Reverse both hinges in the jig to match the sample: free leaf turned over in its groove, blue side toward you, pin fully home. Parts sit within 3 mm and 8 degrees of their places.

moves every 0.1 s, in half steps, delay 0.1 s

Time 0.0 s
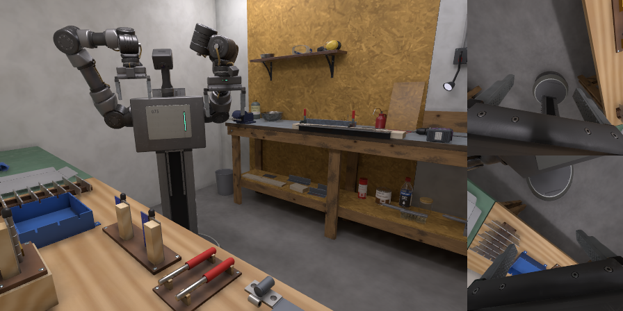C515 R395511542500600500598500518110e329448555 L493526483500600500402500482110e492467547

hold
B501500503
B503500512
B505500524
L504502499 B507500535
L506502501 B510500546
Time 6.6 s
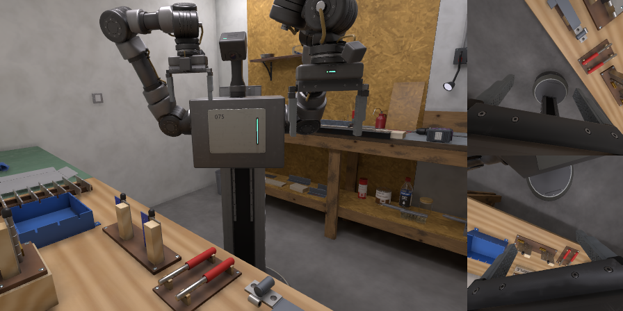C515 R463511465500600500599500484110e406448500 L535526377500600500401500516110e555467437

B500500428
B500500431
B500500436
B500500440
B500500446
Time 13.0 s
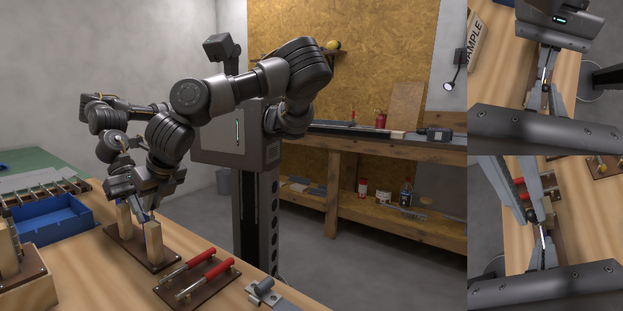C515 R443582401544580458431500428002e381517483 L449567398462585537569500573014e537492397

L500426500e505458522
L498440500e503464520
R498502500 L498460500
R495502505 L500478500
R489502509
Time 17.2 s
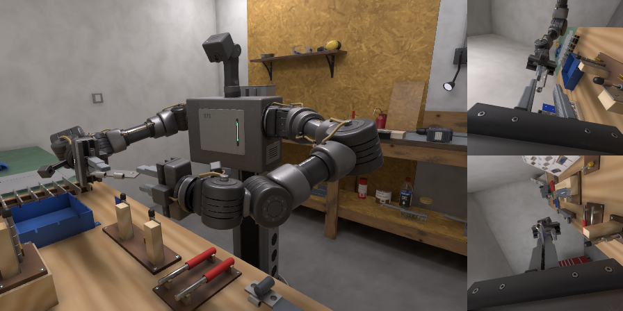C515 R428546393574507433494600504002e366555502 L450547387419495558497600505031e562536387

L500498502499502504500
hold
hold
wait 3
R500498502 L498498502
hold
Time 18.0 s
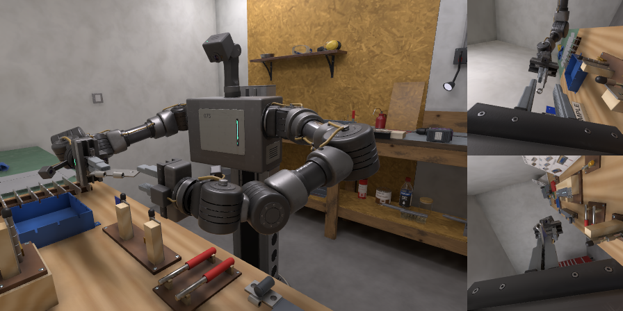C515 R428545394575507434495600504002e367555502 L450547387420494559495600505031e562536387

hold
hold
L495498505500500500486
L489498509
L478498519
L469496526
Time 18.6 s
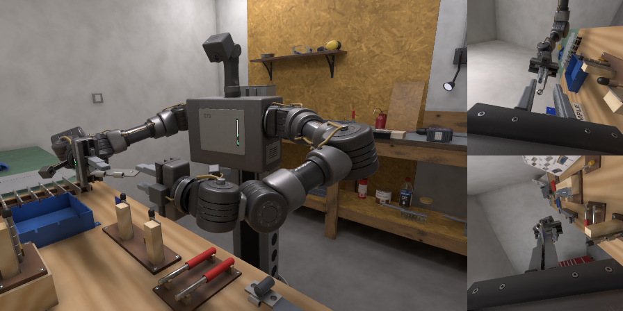C515 R428545394575507434495600504002e366555502 L448547388420493559495600505031e560536387

L465496527500500502500e472492500
L469496526
L476498519
L487498510500500500473
hold
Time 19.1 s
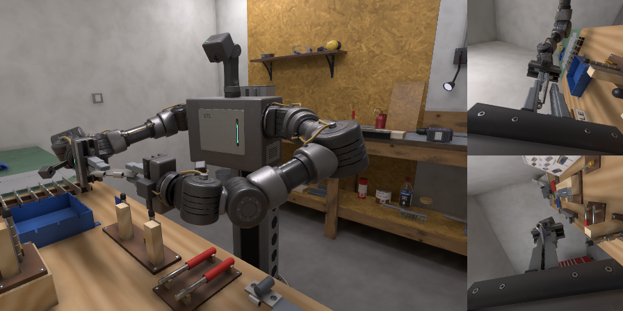C515 R428545394575507434495600504002e366555502 L440546394420493559495600505011e555535386

L498498502
hold
hold
R502500500500502500516
hold
hold
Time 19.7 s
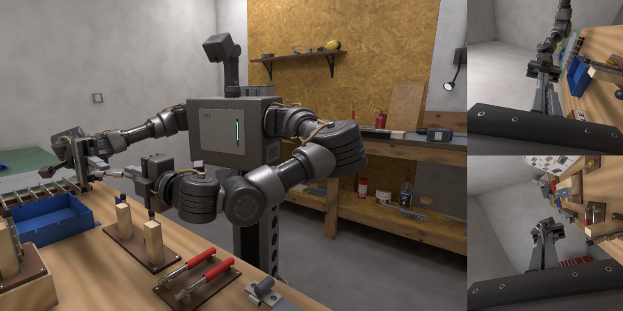C515 R428545394574507433495600505002e366555502 L440546395420493560495600505002e554534386

hold
hold
hold
R495498505500500500512
R487498512
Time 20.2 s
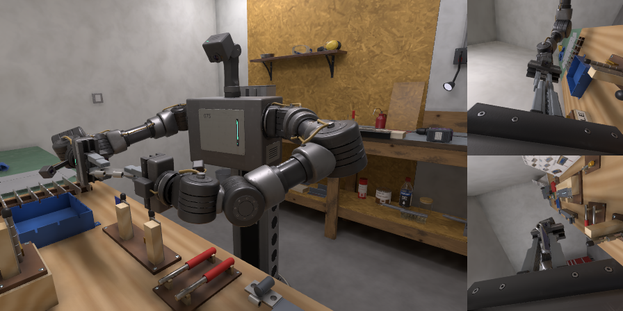C515 R428545394574507433495600505031e366555502 L440546395420493559495600505002e554534386

R475498525498498502500 L500502502499498496500
R467500538497496508500 L499504504503496490500
R468504546493490521500 L495508511509490475500
R482510547486482536500 L492516515515482458500
R501520540480472551500 L492524519521476443500
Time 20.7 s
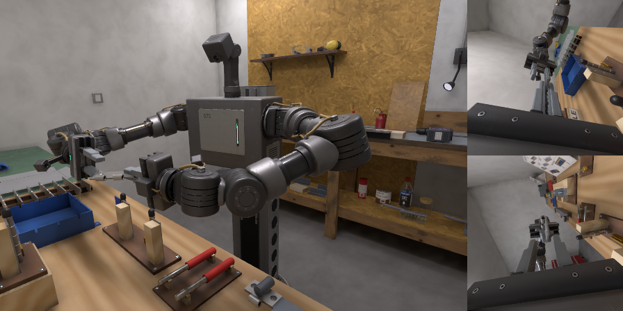C515 R421546403577514438480598498030e361550509 L438548397415504553512599512002e558528387

R518528530476466564500 L495530521524472432500
R525532525473464570500 L495532523525470424500e492410513
R527534525471462574500 L497532525526470422500e472404518
R525534525471462574500 L497530527526470422500
R521532524473464574500 L500530528525468424500
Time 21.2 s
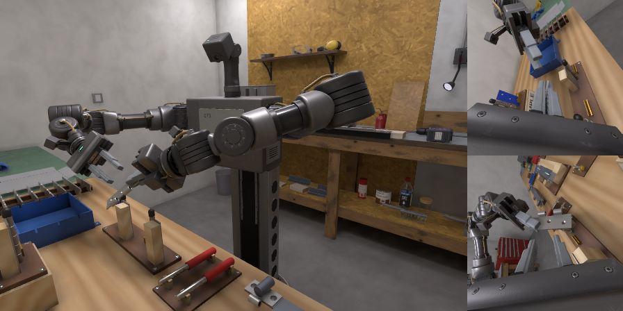C515 R427555410574550455434564461030e362528504 L437557403422550537563565543002e554506390

R521530522473464572500 L502530528525468424500
R519530520473464572500 L504530528527470426500
R516526516476468564500e530428482 L505532524524474434500
R512520513480474551500 L506538515518478447500
R509512509488484534500 L509544505513484462500
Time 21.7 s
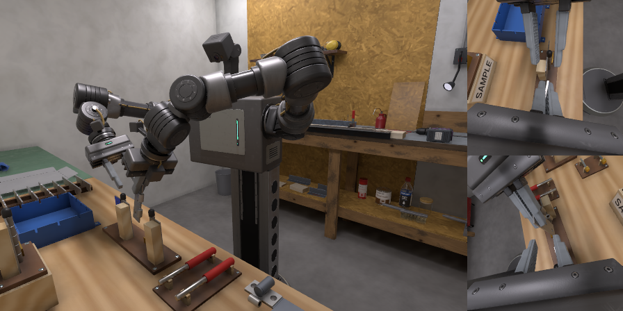C515 R431562415548577459428507431030e369509500 L438566409455582535571509570002e533493397

R504506503494492517500 L509546495508492481500e470510502
L511542491503498492500
R500500500500500502500 L509528491
R502498502500500500500 L505516495
hold
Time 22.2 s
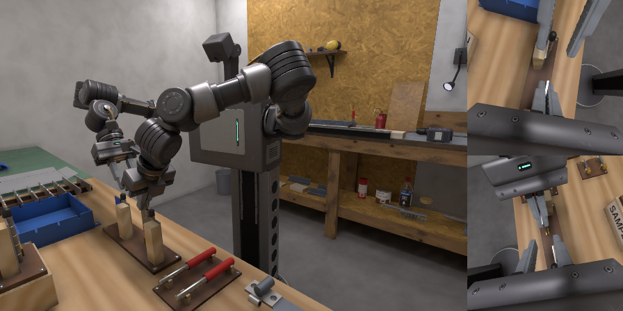C515 R432563416543580458431500428030e370506499 L441575407462585537569500572002e529496396

R500500500
hold
R500500500
hold
hold
hold
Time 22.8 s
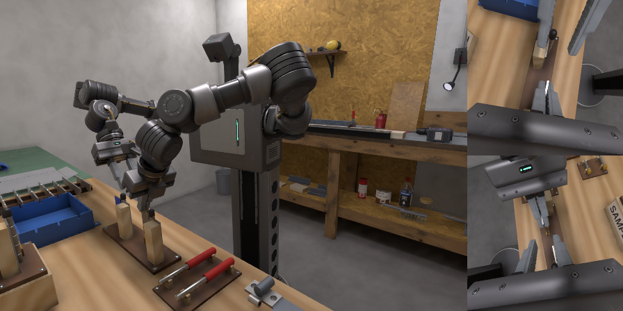C515 R432563416544580458431500428030e370507499 L441575407462585537569500572002e529496396

hold
R502504498 L502500500
R505508495 L502504500
R509518493 L502510500
R515524488 L500516498
R516530484 L500520498
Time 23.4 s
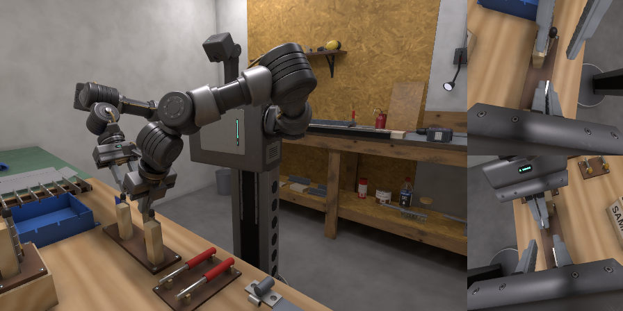C515 R433566414544580458431500428030e371509497 L441577407462585537569500572002e529497396

R518530484 L500522500
R515524488 L502520502
R509516493 L500514502
R503508496 L500506500
L500502500500500500530
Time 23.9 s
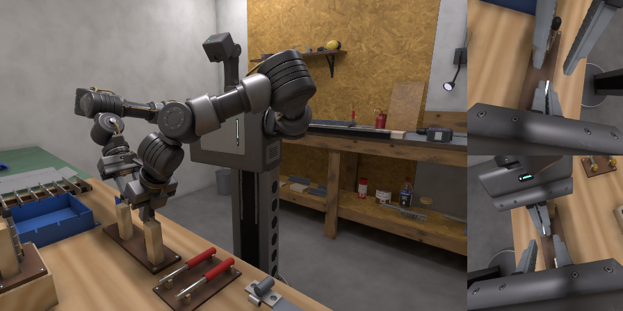C515 R437572411544580458431500428030e373512493 L441582407462585537569500572002e528500395

hold
hold
hold
hold
hold
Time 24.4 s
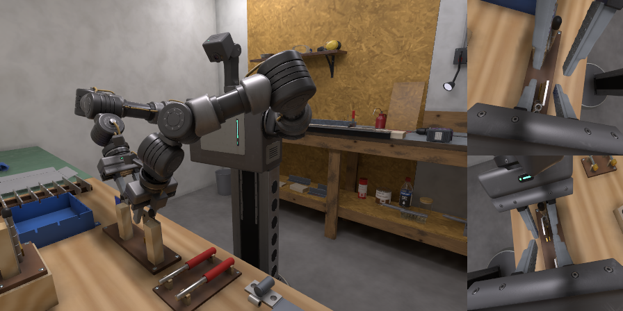C515 R437572411544580458431500428030e373512493 L441582407462585537569500572032e529500395

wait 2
R504504498500500500497 L503496496
R507512495 L509492491
R513524488 L520484479
R518532484 L527476470500500500494
R522536481 L530474466
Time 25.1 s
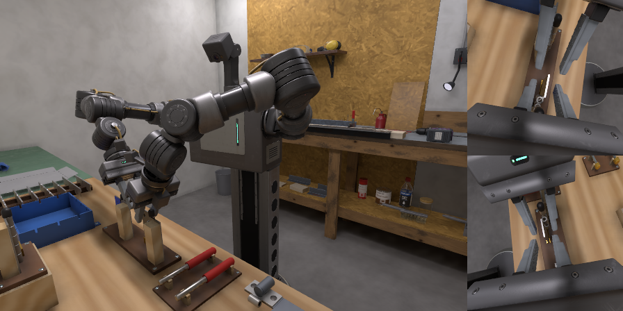C515 R439576409544580458431500428027e375515490 L444578403462585537569500572027e532499395

R520532481 L528476468
R515524488 L519482477e515484504
R505512493500500500473 L510490487500500500482
R502504498 L503496496
R502502500
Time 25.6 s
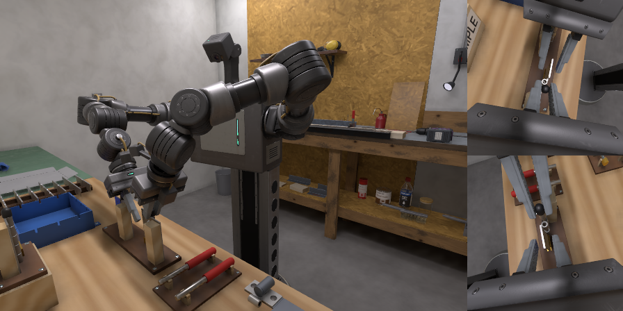C515 R442582406544580458431500428018e378519486 L449575398462585537569500572014e536496395

R502502500
L502498500500500500494
hold
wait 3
L502490500
L502478500
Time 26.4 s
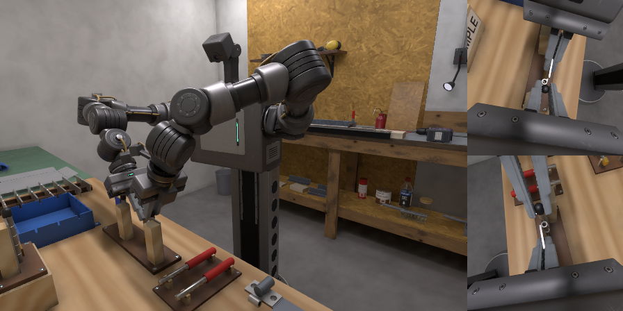C515 R442582406544580458431500428003e378519486 L449574398462585537569500572014e536496395

L502458500
L502442500
L502428500
L500424500
L498436500
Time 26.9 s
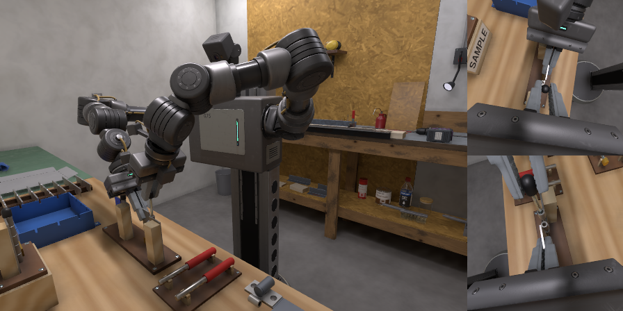C515 R442582406544580458431500428003e378519486 L449558398462585537569500572014e538488399

R502500500 L500460500
R505500495 L500480500
R509500491 L500492500
R513500488 L500498500
R513500490
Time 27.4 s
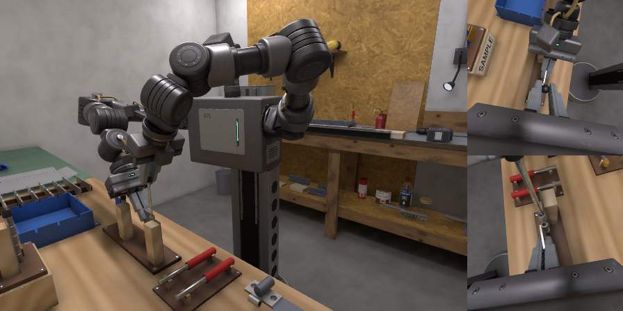C515 R444582404544580459431500428003e379519485 L449553398462585537569500572014e538485400

R509500493 L500502500
R505500495 L500506500
L500514500
L500524500e499506496
L500540500
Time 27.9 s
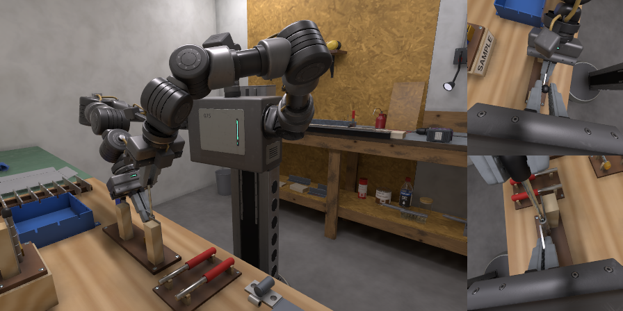C515 R445582403544580458431500428003e381519484 L449556398462585537569500572014e538486400

L500552500
L500558500
L500560500
L500554500
L502544500
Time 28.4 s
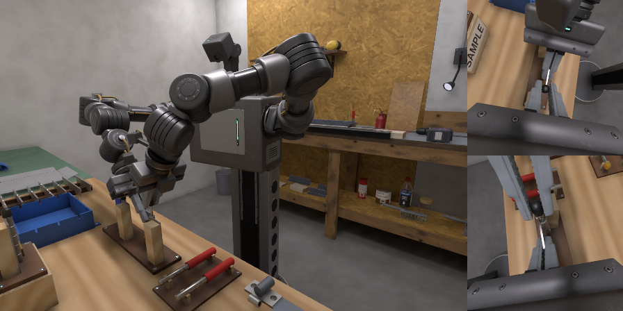C515 R445582403544580458431500428003e381519484 L449571398462585537569500572014e536494396

L502526500
R500500500500500500526 L500516500500498500518
hold
hold
L500500502
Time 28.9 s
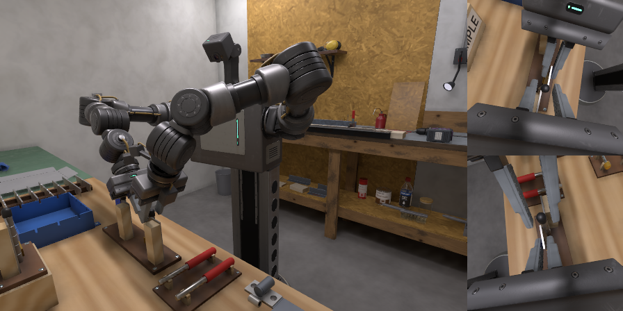C515 R445582403544580459431500428023e381519484 L449575397461585537568500573032e536497395

L500500502
hold
hold
hold
R497490504500500500504 L502494500500500500504
R489478511 L502488498
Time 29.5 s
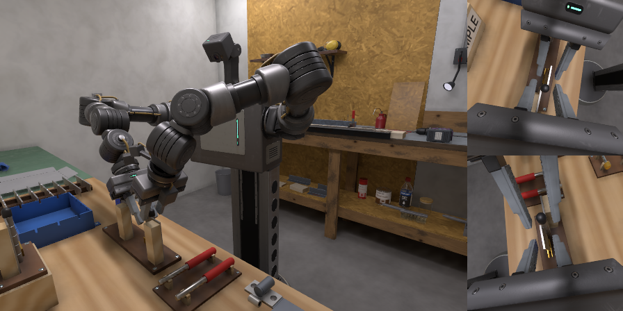C515 R445581403544580459431500428029e380518484 L449574397461585537568500573035e536496395

R476458521 L502478498
R466442531 L500472502
R453436542 L490468513
R442444554 L475472525e482478514
R429462561 L455480542
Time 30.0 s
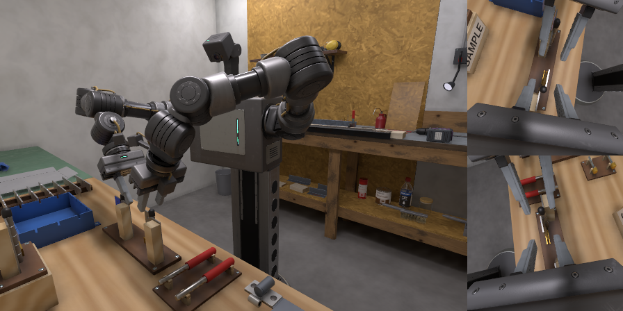C515 R435568412543580458431500428033e372510495 L447568400461584537568500573036e535492397

R420482567e448486579 L443488556
R418500567 L433492563
R424512566 L433492563
R437522556 L439494558
R449526545 L450496551
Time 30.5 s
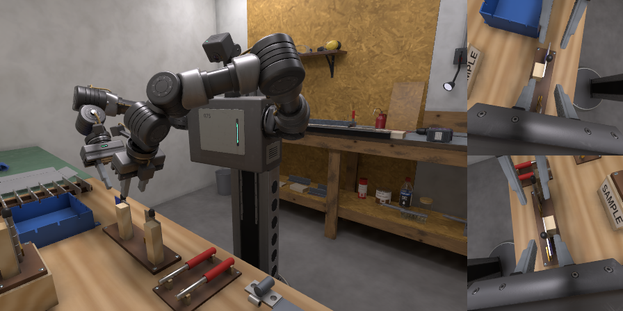C515 R414568429544580458431500428033e359511515 L431565415462585537569500573036e522492401

R468524530 L466496535
R482516516 L478496521
hold
R500502500 L498500502
hold
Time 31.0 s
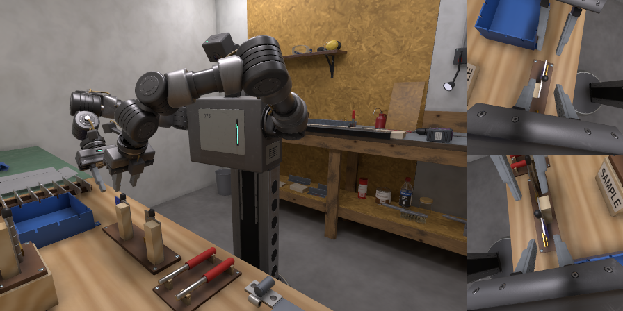C515 R410571433544580458431500428033e356514520 L425565420461585537568500573036e517492402

hold
R504504498500500500486 L498506502500502500490
R507512495 L495512505
R515524488 L491524509
R518534482 L488532514
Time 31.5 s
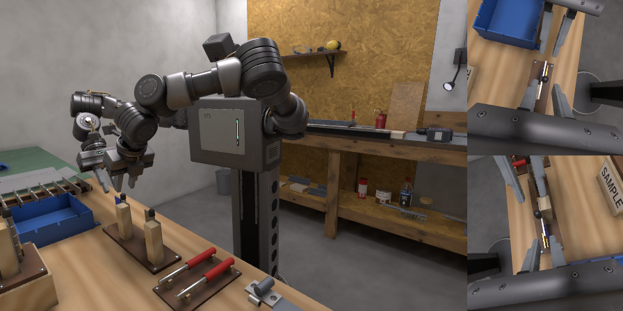C515 R411574432544580459431500428019e356515519 L424567421462585537569500572026e515494402

R522538479498498500500 L486536516e480514503
R520536481 L486532514
R515524488 L489522509
R507514493500500502482 L495510505500500500482
hold
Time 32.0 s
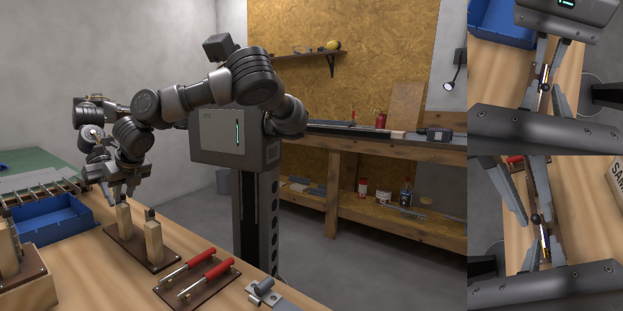C515 R415582428544580458432500427019e358520513 L421574424462585537569499572026e511497403

R502502498500500500500 L500502502
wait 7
R502502500
hold
hold
L500492500
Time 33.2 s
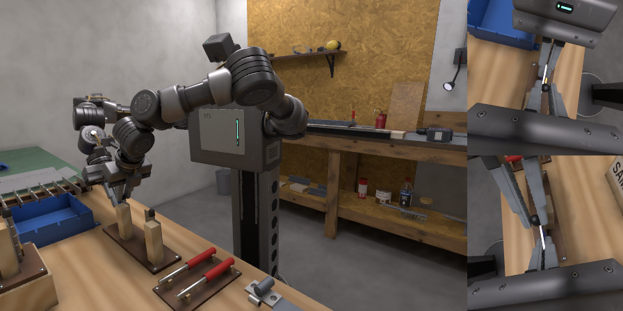C515 R415582428543580458431499427003e358520513 L421574424462585537569500572013e511497403

L500480500
L500458500
L500440500
L500428500
L500426500
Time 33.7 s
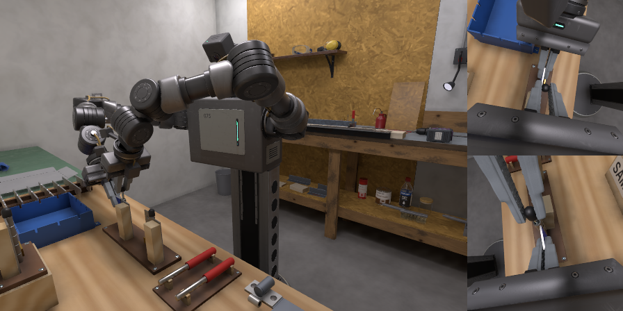C515 R415582428543580458431499427003e358520513 L421565424462585537569500572013e513491405

R500502500 L500440500
R498502500 L500458500
R495502505 L500478500
R489502509
R485502512
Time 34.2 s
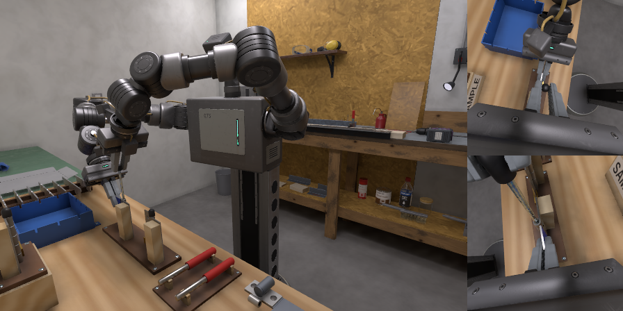C515 R415582428544580458432499427003e358520514 L421553424462585537569500572013e514486407

R486500514 L500502500
R487496512 L500512500
R491490509 L500524500e498506496
R493478505 L500542500
R495466505 L500558500
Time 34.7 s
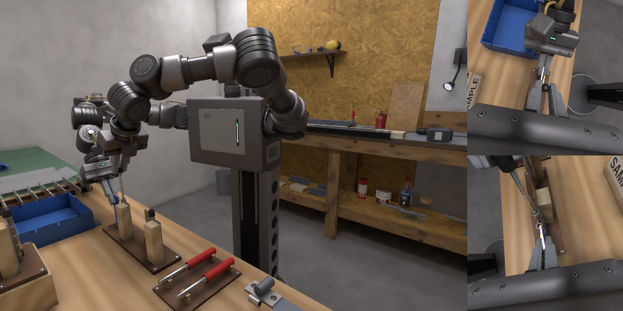C515 R412581431544580459432500427003e356519517 L421556424462585537569500572013e513488406

R495458507 L502568500
R493452507 L502566500
R493450507 L500554500
R495456507e503468512 L500538500
R497468506 L500522502
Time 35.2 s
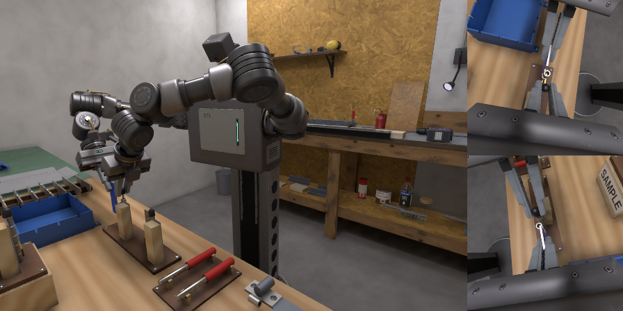C515 R410569433544580458431500427003e357512520 L421572424462585537569499572013e511497403

R499478504 L500510502500500500518
R498488502 L500502500
hold
hold
hold
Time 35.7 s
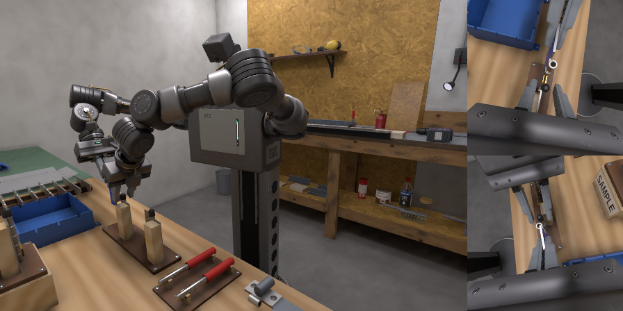C515 R409566433544580459432500427003e357510521 L421574424462585537569499572031e511498402

hold
R500492502 L505492495
R496484502502502498500 L511482489498500502500
R494472503505506489500 L518470482497502508500e533478494
R494466499507510479500 L521460475494506519500
R493464493515520462500 L519458471488514534500
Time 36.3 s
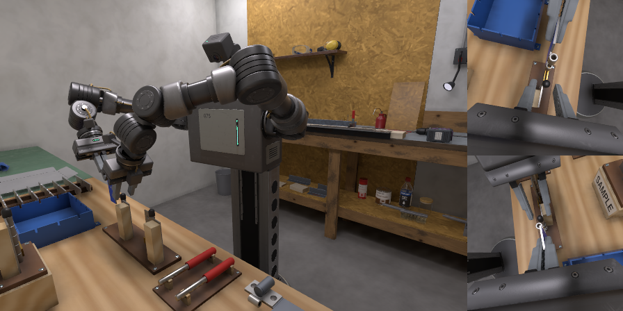C515 R408562434547578459430505429003e356509523 L423570421459584536570503571031e518494401

R496468482521528445500 L511458472482522551500
R497474474526532434500 L501464478478526563500
R496476470527536430500 L496468480475530574500
R494476469527538428500 L494466483473532576500e574562464
R494476469529538426500 L496464484474532578500e563570470
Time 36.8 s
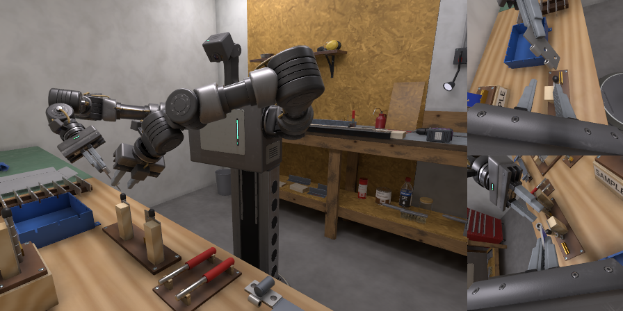C515 R407554428572555457430557456003e353524523 L425560415428560535568553550031e539503392

R492476469529538426500 L498464488474532578500
R490476467527538428500 L500466488475530576500
R490476467527536430500 L502466486476530578500
R491478473524532438500 L504468487475530574500
R491482479518524451500 L505474491479526561500
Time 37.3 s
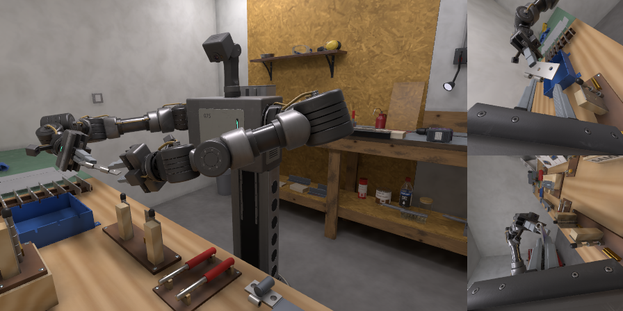C515 R405548419579518441474597495003e353547527 L425551411414513549523596517031e546526387

R492488487512516466500 L504480498484520546500
R497494494506508483500 L502488500492512529500
L502494500496506515500
R502500500
R502500500500500500500
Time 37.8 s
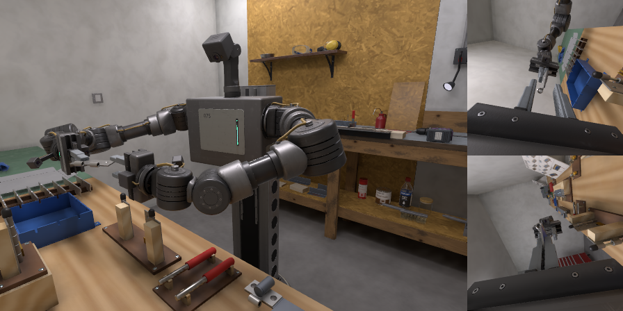C515 R404546417575507434495600504003e353553528 L425547410420493560495600505031e544534386

hold
hold
hold
L495500505500500500486
L489500509
L478498519e476490503
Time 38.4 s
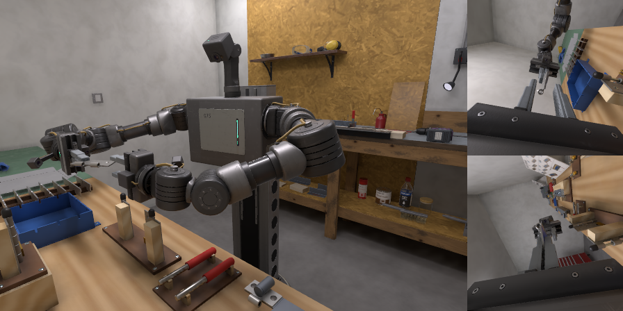C515 R404546417575507434494600505003e353553528 L424547411420493560495600505022e542534387

L469498526e468492502
L465496527
L467498524
L478498517
L489500509500500500482
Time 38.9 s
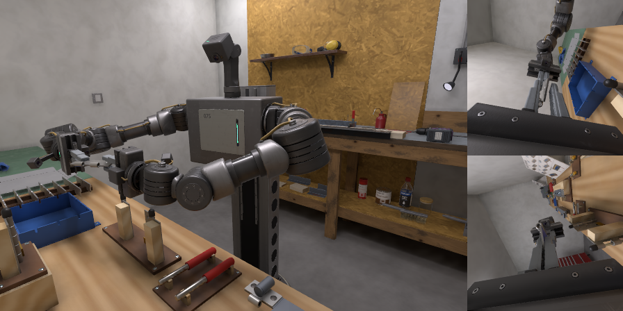C515 R404546417575507434494600504003e353553528 L416546417420493560495600505017e535533388

L497500504
L499500504
hold
hold
hold
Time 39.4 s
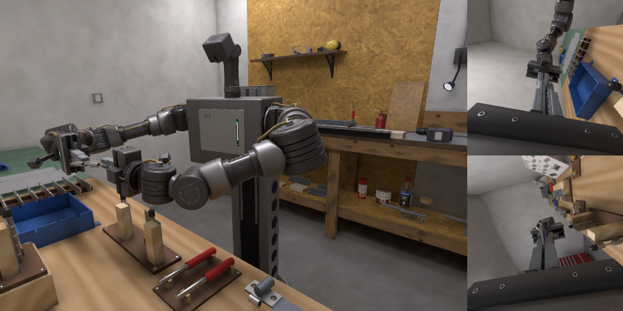C515 R404546417575507434494600505003e353553528 L416546418420493560495600505002e534533388

hold
hold
R500498500500500500516
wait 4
L500498500
R497500504500500500512
